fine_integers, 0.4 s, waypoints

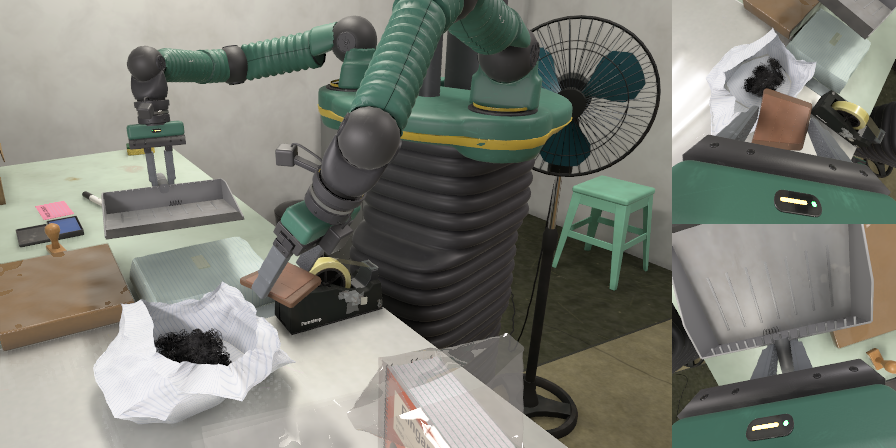R 524 -318 165, 7 14 -99, 91 -42 0, 22. L 628 187 185, 7 -54 -84, -99 -13 0, 85. Base. Camera 1116 766 572, -66 -65 -38, -70 72 -1
52444,-31816,16472,-25687,-16428,-2030,2180,62806,18703,18464,20331,-17797,6015,8481,0,0,0

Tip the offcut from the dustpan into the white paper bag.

52418,-31839,16560,-25645,-16403,-2137,0,62770,18672,18508,20352,-17815,5999,7519,1688,6337,-22
